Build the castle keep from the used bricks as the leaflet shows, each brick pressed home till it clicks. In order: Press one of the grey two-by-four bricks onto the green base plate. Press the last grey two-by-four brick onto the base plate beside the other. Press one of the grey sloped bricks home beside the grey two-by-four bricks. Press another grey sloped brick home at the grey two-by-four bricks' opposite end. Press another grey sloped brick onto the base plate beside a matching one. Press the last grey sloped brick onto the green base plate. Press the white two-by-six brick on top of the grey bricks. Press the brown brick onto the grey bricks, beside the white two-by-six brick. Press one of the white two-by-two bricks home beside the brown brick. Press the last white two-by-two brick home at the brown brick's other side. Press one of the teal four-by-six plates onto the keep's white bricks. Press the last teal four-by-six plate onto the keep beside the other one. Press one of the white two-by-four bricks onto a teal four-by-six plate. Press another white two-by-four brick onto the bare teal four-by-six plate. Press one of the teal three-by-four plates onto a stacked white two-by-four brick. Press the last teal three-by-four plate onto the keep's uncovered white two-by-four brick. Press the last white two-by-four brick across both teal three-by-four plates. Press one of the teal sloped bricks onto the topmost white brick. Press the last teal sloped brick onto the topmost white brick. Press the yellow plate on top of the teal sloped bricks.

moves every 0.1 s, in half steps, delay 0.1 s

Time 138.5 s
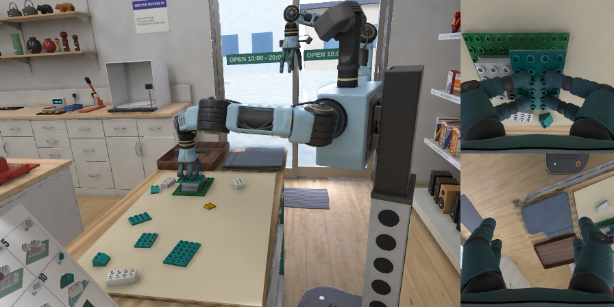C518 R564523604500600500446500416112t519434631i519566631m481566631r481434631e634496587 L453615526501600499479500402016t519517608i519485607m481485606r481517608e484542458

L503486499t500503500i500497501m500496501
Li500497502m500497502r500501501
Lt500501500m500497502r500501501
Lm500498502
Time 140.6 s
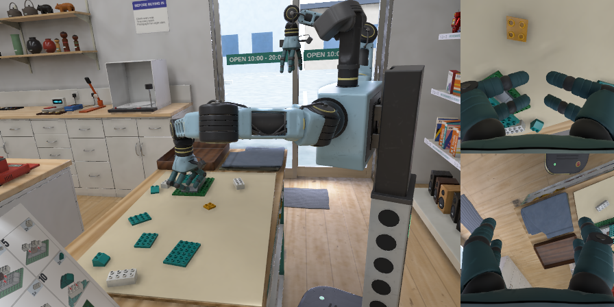C518 R565523604500600500446500416112t519434631i519566631m481566631r481434631e634495587 L455612491499600501429500429019t519518609i519482609m481483609r481517609e488540427

L510512344498574499500
L509514341498574499500
L509516341498574499500
L509518341496574498500
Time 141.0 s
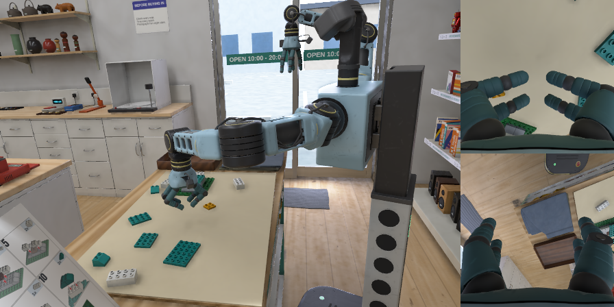C518 R565523604500600500446500416112t519434631i519566631m481566631r481434631e634495587 L456614463499600501406500467020t519518609i519482609m481482609r481518609e500546405

L510518344496574500500
L508520354497570501500
L508520367497564501500e574536459
L507520393498550499500e556532473
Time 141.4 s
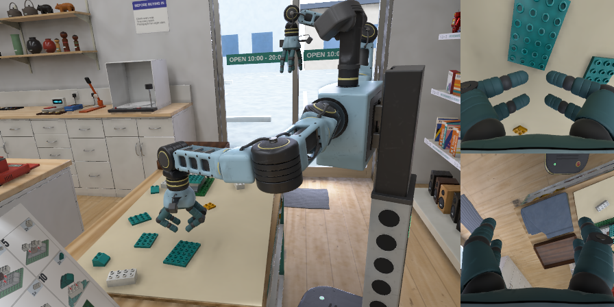C518 R565523603500600500446500416112t519434631i519566631m481566631r481434631e634495587 L457618437500600501401500510020t519518609i519482609m481482609r481518609e516554391

L507518422498536499500e541520482
L503512455497520501500e522508490
L503506479497510501500
hold
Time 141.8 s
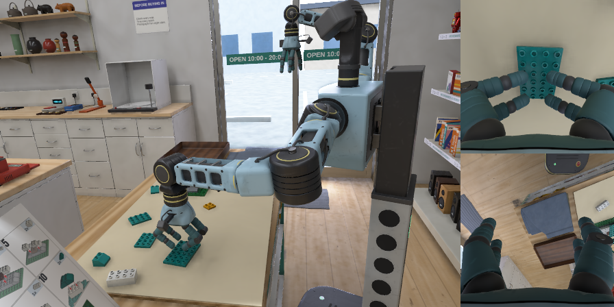C518 R564523603500600500446500416112t519434631i519566631m481566631r481434631e634495587 L458621424500600501405500530020t519518609i519482609m481482609r481518609e524558387

hold
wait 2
L502498501
L501498503
L501496503
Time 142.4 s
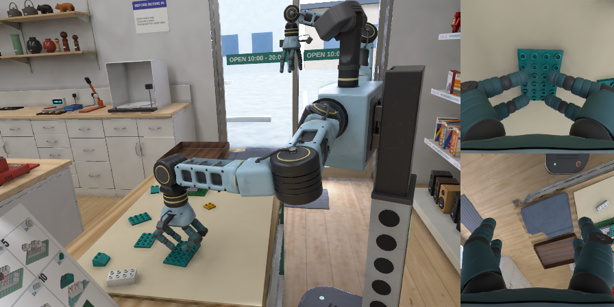C518 R564523603500600500446500416112t519434631i519566631m481566631r481434631e634496587 L458621424500600500405500531020t519518609i519482609m481482609r481518609e524558387

hold
hold
hold
L500508504
L501518507500502500500
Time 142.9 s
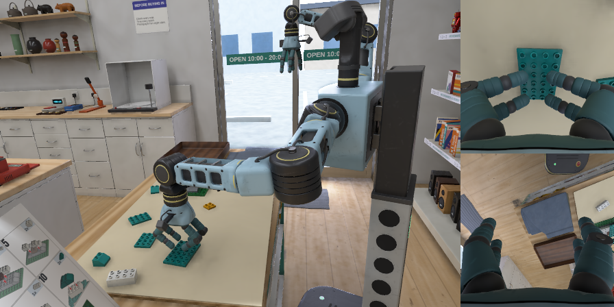C518 R564523603500600500446500416112t519434631i519566631m481566631r481434631e634496587 L458621424500600500405500531020t519518609i519482609m481482609r481518609e524558387

L501526507500504500500
L502526505
L501520503
L501514503
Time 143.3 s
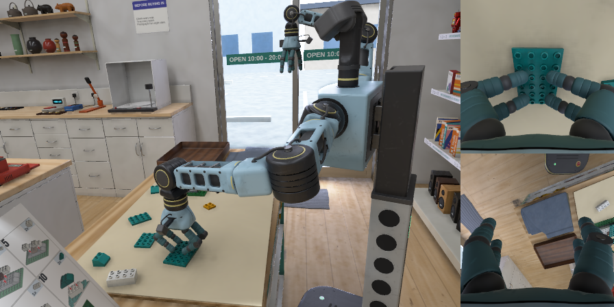C518 R564523603500600500446500416112t519434631i519566631m481566631r481434631e634496587 L457625425500600500405500533020t519518609i519482609m481482609r481518609e523557388

L502508501
hold
hold
Lt500495500i500505500m500505500r500495500
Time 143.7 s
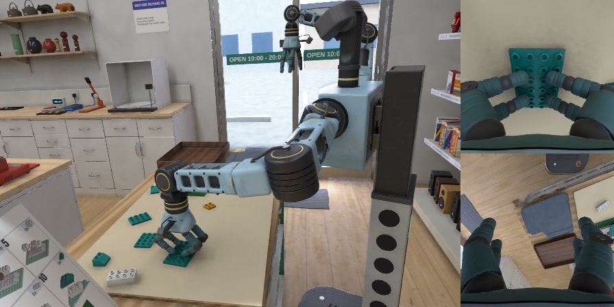C518 R565523604500600500446500416112t519434631i519566631m481566631r481434631e634496587 L457626425500600500406500533019t519517609i519482609m481482609r481518609e522557388

hold
Lt500495500i500505500m500505500
Lt500500499i500501500m500501500r500499500
Lt500498498i500504497m500504497r500496497
Lt500495496i500507495m500507495r500493495
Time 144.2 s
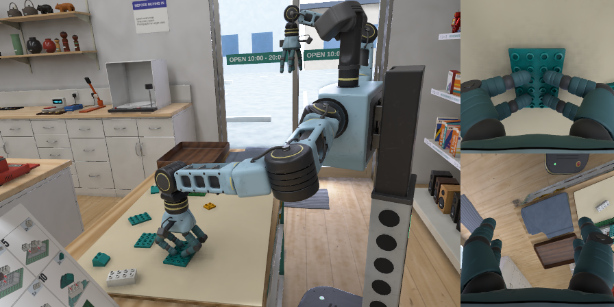C518 R565523604500600500446500416112t519434631i519566631m481566631r481434631e634496587 L457626426500600500406500533014t519515609i519485610m481485609r481515609e522557388

Lt500494496i500509494m500509494r500491494
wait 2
L503490499
L501480503
L502472521500508500500
L503470546500516500500
L502470582500530500500
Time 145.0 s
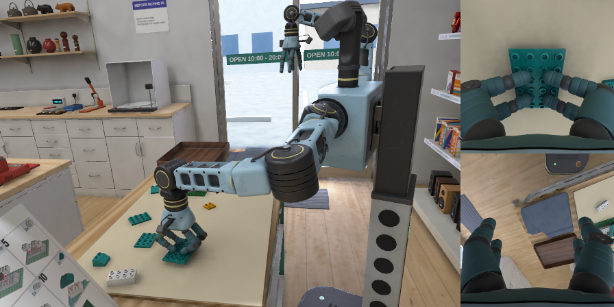C518 R564523603500600500446500416112t519434631i519566631m481566631r481434631e634496587 L457624426500600500406500534014t519515609i519485609m481485609r481515609e522557388

L501470613500540500500
L500470634500548500500
L503470647500552500500
Re500498500 L504470654502556501500e413454574
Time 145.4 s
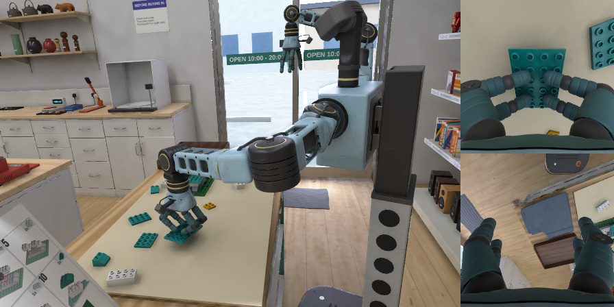C518 R564523603500600500446500416112t519434631i519566631m481566631r481434631e634496587 L457619444500600500415500553014t519515609i519485609m481485609r481515609e513553393

L502470657502556501500
L501468657502556501500
L502470657502556501500
L502470657503556499500
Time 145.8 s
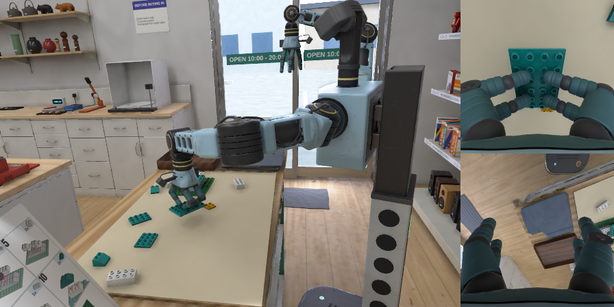C518 R564523603500600500446500416112t519434631i519566631m481566631r481434631e634495587 L457614471500600499438500578014t519515609i519485609m481485609r481515609e497544408

L502472657503556499500
L502480657504556502500e455474636
L502488657504558502500
L502494657504558502500
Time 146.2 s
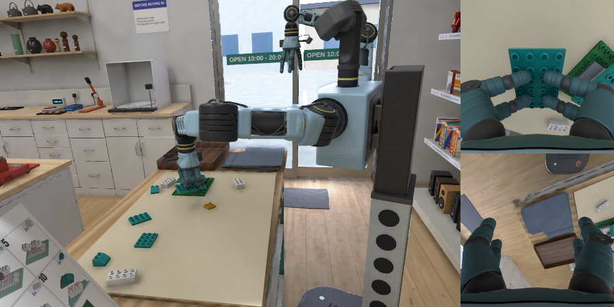C518 R564523604500600500446500416112t519434631i519566631m481566631r481434631e634495587 L457610498500600499468501595014t519515609i519485609m481485609r481515609e487539430

L503496656504556502500
L503498647504552502500
L502500633504548502500
L501504604504538502500
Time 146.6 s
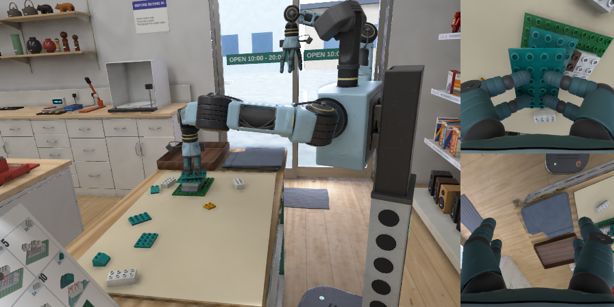C518 R565523604500600500446500416112t519434631i519566631m481566631r481434631e634495587 L457609526500600500501500600014t519515609i519485609m481485609r481515609e484539456

L501506575504528502500
L499508539
L499510517
hold
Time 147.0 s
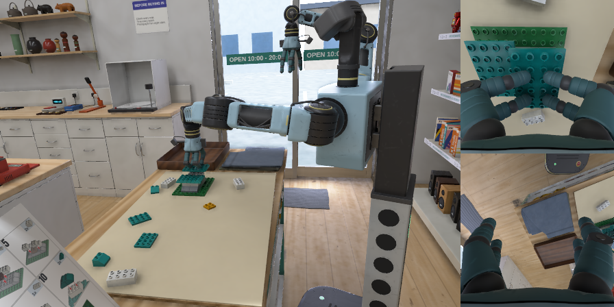C518 R565523604500600500446500416112t519434631i519566631m481566631r481434631e634495587 L457610541501600500520500598014t519515609i519485609m481485609r481515609e487543471

hold
hold
hold
hold
L502500496
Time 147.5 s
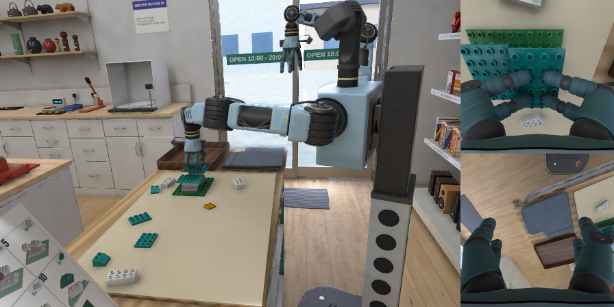C518 R565523604500600500446500416112t519434631i519566631m481566631r481434631e634495587 L457611542500600501521499598014t519515609i519485609m481485609r481515609e487543472

L501500494
hold
hold
hold
hold
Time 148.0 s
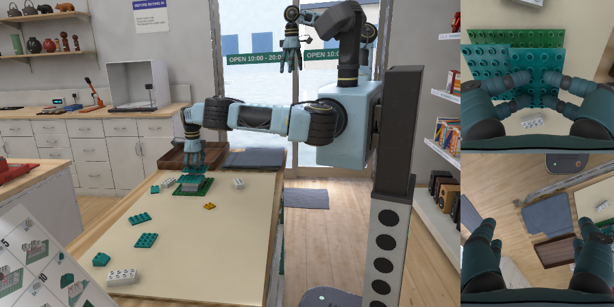C518 R565523604500600500446500416112t519434631i519566631m481566631r481434631e634495587 L457611541500600501521499598014t519515609i519485609m481485609r481515609e487543471

L501504498
L499510497
L497514497497498501500t500495497i500509494
L499512497
L500508496
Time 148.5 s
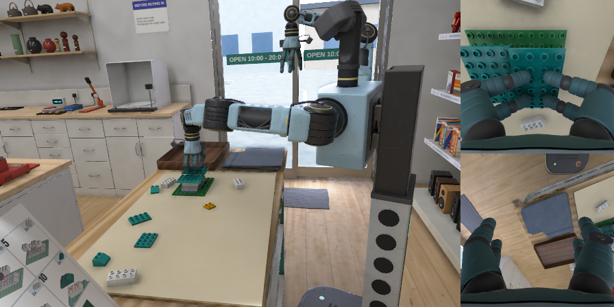C518 R565523604500600500446500416112t519434631i519566631m481566631r481434631e634495587 L456613541500600500520500598014t519515609i519485609m481485609r481515609e487544472

L500506496502500501500
L500506496
L501506498
L502510496503500499500
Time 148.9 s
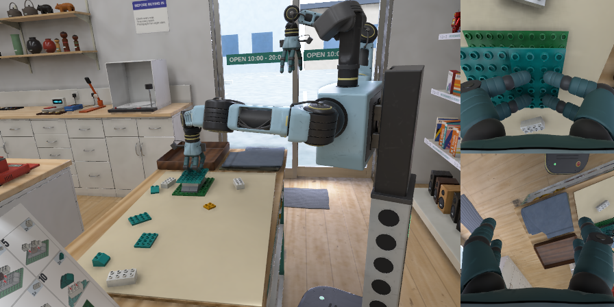C518 R565523604500600500446500416112t519434631i519566631m481566631r481434631e634495587 L456614541499600501520500598014t519515609i519485609m481485609r481515609e487545472

L502518496507500499500
L502524496511500496500
L502530496512500492500
L500536496507500490500
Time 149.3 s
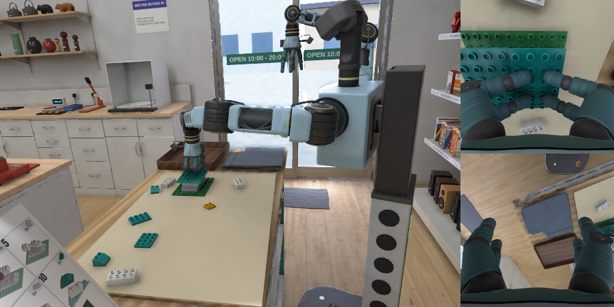C518 R565523604500600500446500416112t519434631i519566631m481566631r481434631e634495587 L456615541500600505520495598014t519515609i519485608m481485608r481515609e486545470

L500540496502500490500
L502536496501500498500
L502534496502500505500
L503532497504500511500
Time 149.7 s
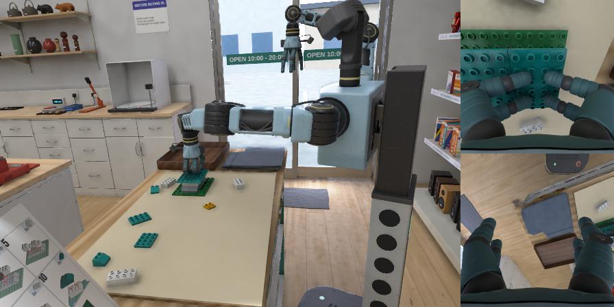C518 R566523604500600500446500416112t519434631i519566631m481566631r481434631e634495587 L456616541503600507520492598014t519515609i519485607m481485606r481516609e486547470

L504532495503500512500
L506532496502500510500m500507499r500491496
hold
hold
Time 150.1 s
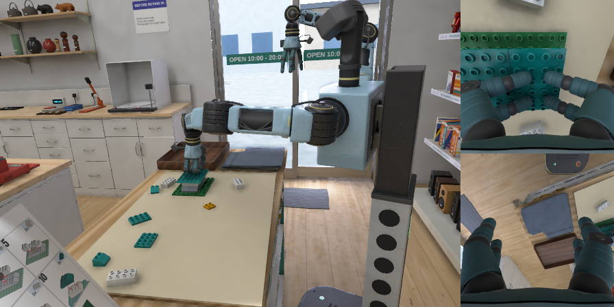C518 R565523604500600500446500416112t519434631i519566631m481566631r481434631e634495587 L456616541497600508521493598014t519516609i519486607m481486604r481516607e486546467

hold
L503514499492498498500
L500500500485500495500t500495497i500505497m500505500r500493497
L500496500486500496500t500498499i500502499m500502499r500498499
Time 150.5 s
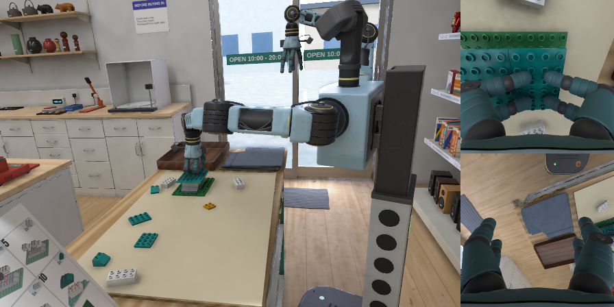C518 R565523604500600500446500416112t519434631i519566631m481566631r481434631e634495587 L456616541499600505520495598014t519515609i519485608m481485606r481516608e486546468

L500496500t500501500i500499499m500500498r500501499
L501494498t500504501i500497500m500498498r500504500
L503492497t500506501i500496500m500496499r500505500
L503488497i500496500m500498499r500503500
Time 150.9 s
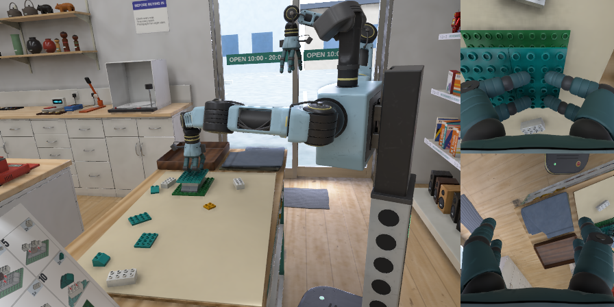C518 R565523604500600500446500416112t519434631i519566631m481566631r481434631e634495587 L456615541500600500520500598017t519517609i519484608m481484605r481518608e487546472

L501488498t500503500i500497500m500498501r500502500
L501490498i500498501m500498503r500501501
Li500498501m500497503r500501501
Lm500497503r500501501
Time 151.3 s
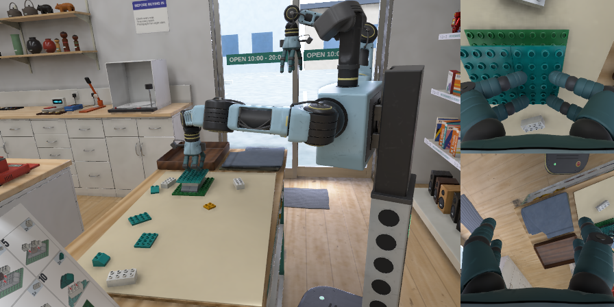C518 R565523604500600500446500416112t519434631i519566631m481566631r481434631e634495587 L456613541500600501520500598025t519521609i519480608m481481607r481520608e487545472

hold
hold
L513492495500510500500t500499499i500501500m500501500r500499500
L528486491500520500500t500497498i500504498m500504498r500496498
L549486485500536500500t500499500i500501500m500501500r500499500
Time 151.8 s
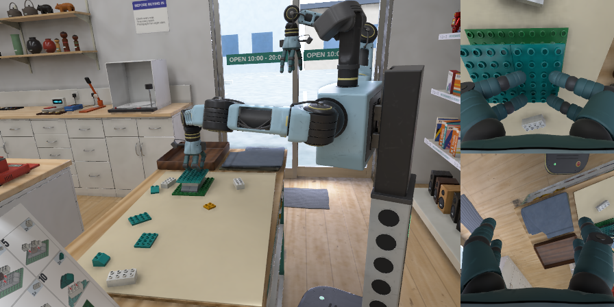C518 R565523604500600500446500416112t519434631i519566631m481566631r481434631e634495587 L457613541500600501523500597025t519521609i519480608m481479609r481520609e487544471

L565492479500550500500t500497499i500504498m500504498r500496498e493478468
L577498476500560500500t500500501i500500501m500500501r500500501
L585500473498566499500t500498499i500504499m500504499r500496499
L590500473498570499500t500499500i500500501m500500501r500500501
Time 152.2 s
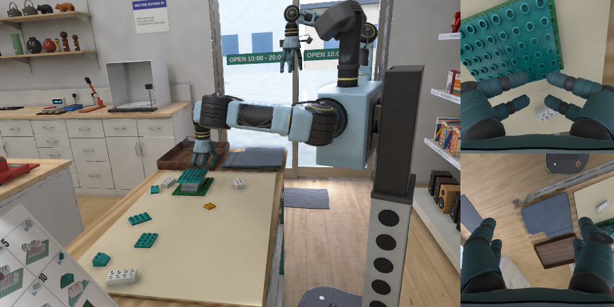C518 R565523604500600500446500416112t519434631i519566631m481566631r481434631e634495587 L468611538499600501551500586020t519519608i519482608m481482608r481518608e486540465

L590502473499572497500t500497499i500503499m500503499r500497499
L591506474499572497500t500500501i500499501m500499501r500501501
L590514473499570497500
L584518475498566499500
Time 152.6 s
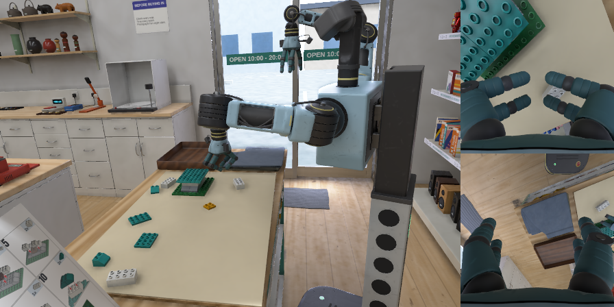C518 R565523604500600500446500416112t519434631i519566631m481566631r481434631e634495587 L484612534499600501583500556017t519517608i519484608m481484608r481516608e485539459

L577520476498560499500i500499501m500499501
L561520482499548497500i500499501r500501501
L544518485499534497500
L527512490499520497500
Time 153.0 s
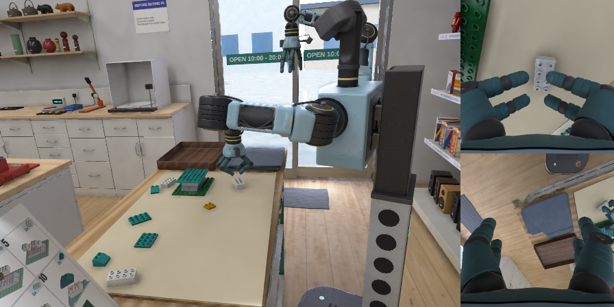C518 R565523604500600500446500416112t519434631i519566631m481566631r481434631e634495587 L497615530499600500597500525019t519518609i519482609m481482609r481518609e484540457

L511506494
hold
hold
L501500498
L501502498
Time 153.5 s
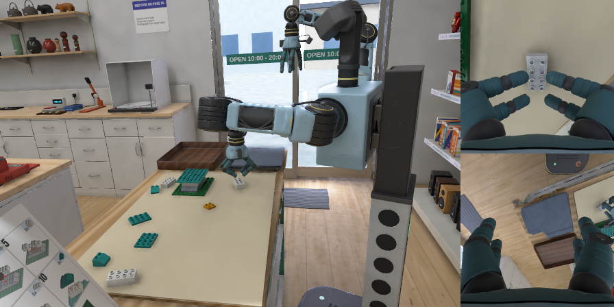C518 R565523604500600500446500416112t519434631i519566631m481566631r481434631e634495587 L499617530500600500598500519019t519518609i519482609m481482609r481518609e484540457

L501510498
L501520498
L501526498
L501528498
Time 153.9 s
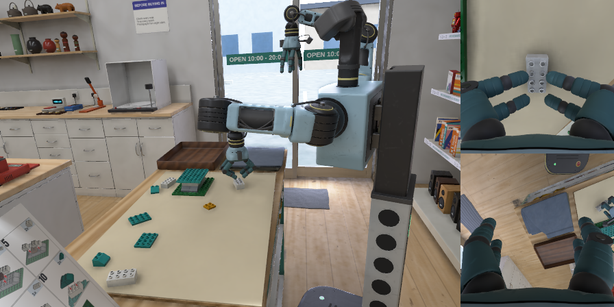C518 R565523604500600500446500416112t519434631i519566631m481566631r481434631e634495587 L499619530500600500598500519019t519518609i519482609m481482609r481518609e484541458

L503522499
L501516498
L501510498
L501504498
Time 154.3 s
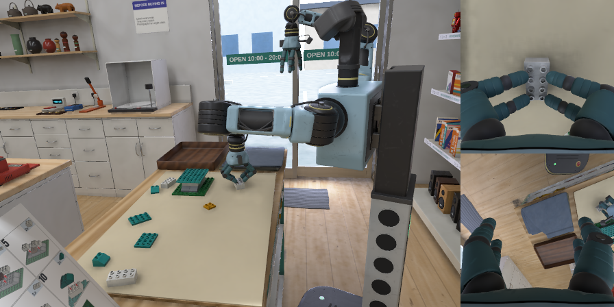C518 R565523604500600500446500416112t519434631i519566631m481566631r481434631e634495587 L499623530500600500598500519019t519518609i519482609m481482609r481518609e484543459

hold
Lt500495500i500505500m500505500r500495500
hold
Lt500495500i500505500m500505500r500495500
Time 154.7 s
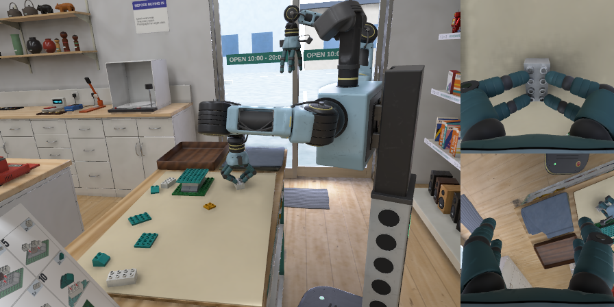C518 R565523604500600500446500416112t519434631i519566631m481566631r481434631e634495587 L499623530500600500598500519014t519515609i519484609m481485609r481515609e484544459

Lt500499499i500501499m500501499r500499499
Lt500497497i500505496m500505496r500496496
Lt500495496i500508494m500508494r500493494
Li500509494m500509494r500491494
hold
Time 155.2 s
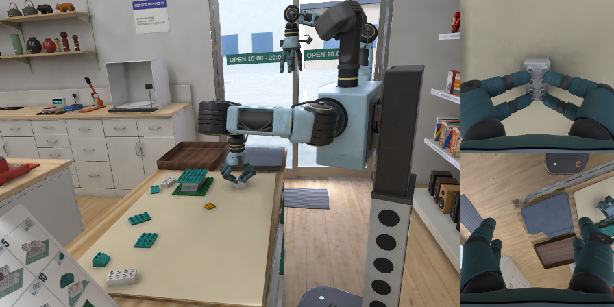C518 R565523604500600500446500416112t519434631i519566631m481566631r481434631e634495587 L499623530500600500598500519014t519515609i519485609m481485609r481515609e484544459

hold
L501490498
L499478497500498500500e502484501
L487464499500490500500
L472452498500480500500
L453446498500464500500
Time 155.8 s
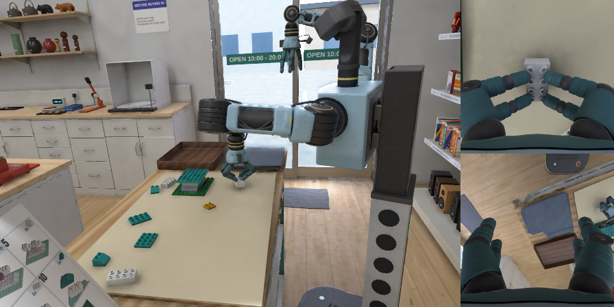C518 R565523604500600500446500416112t519434631i519566631m481566631r481434631e634495587 L498620530500600500598500521014t519515609i519485609m481485609r481515609e484541458

L435444497500450500500
L420444496500440500500
L411446497499434502500
L409462498499430502500
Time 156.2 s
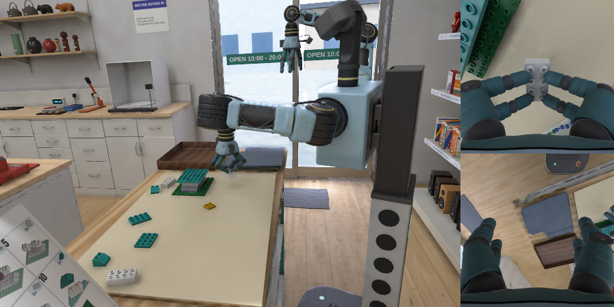C518 R565523604500600500446500416112t519434631i519566631m481566631r481434631e634495587 L488611530501600500589499546014t519515609i519485609m481485609r481515609e484538455

L408480499499430502500
L408494499502430501500
L407500497501430503500
L411500497501434503500
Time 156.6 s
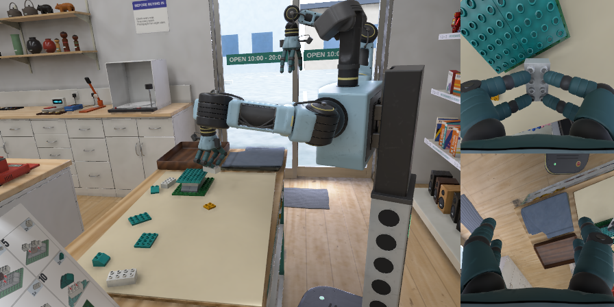C518 R565523604500600500446500416112t519434631i519566631m481566631r481434631e634495587 L471606530501600500561499579014t519515609i519485609m481485609r481515609e484538455

L422500497499442502500
L439502498499454502500
L457506498501466503500
L477510498501480503500
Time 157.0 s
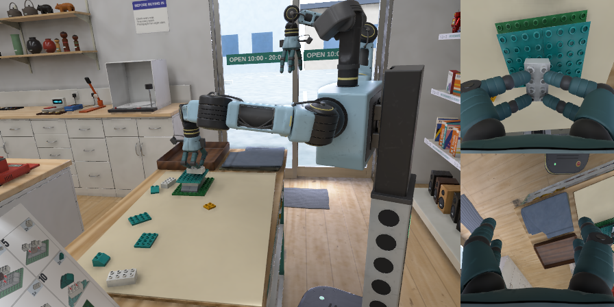C518 R565523604500600500446500416112t519434631i519566631m481566631r481434631e634495587 L457606529501600500529500596014t519515609i519485609m481485609r481515609e485539459

L490512498
hold
hold
hold
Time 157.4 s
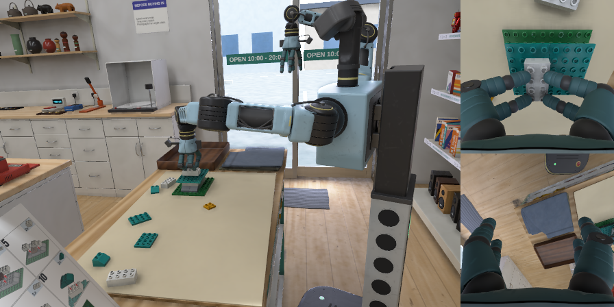C518 R565523604500600500446500416112t519434631i519566631m481566631r481434631e634495587 L454608529500600500520500598014t519515609i519485609m481485609r481515609e485541460

hold
L502502501
L501504503499500502500
hold
L500504500
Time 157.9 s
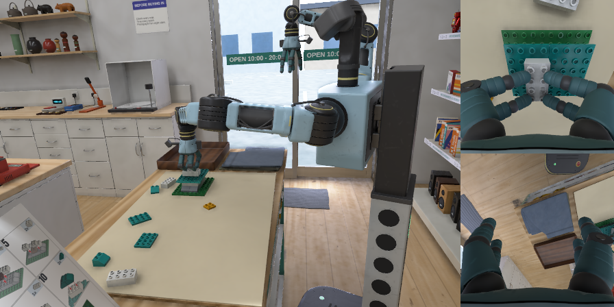C518 R565523604500600500446500416112t519434631i519566631m481566631r481434631e634495587 L454608530500600500520500598014t519515609i519485609m481485609r481515609e485541460

L501504498
L502506496
L503506497e500500504
L503508497e501496507
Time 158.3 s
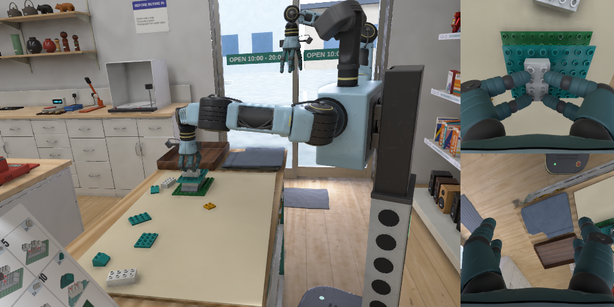C518 R565523604500600500446500416112t519434631i519566631m481566631r481434631e634495587 L453609530499600500520500598014t519515609i519485609m481485609r481515609e485541461

L503510499e502498505
L501516498e501506503
L502522496
L502528496
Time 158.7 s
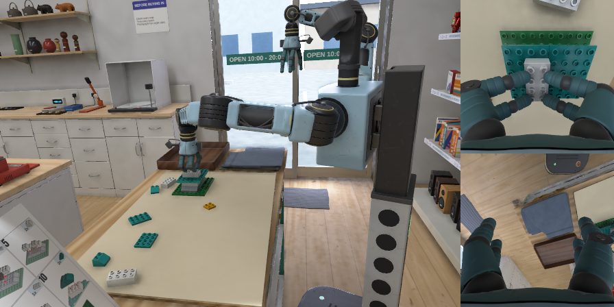C518 R565523604500600500446500416112t519434631i519566631m481566631r481434631e634495587 L454610530499600500520500598014t519515609i519485609m481485609r481515609e485540461

L502530496
L502530496
hold
L502528496
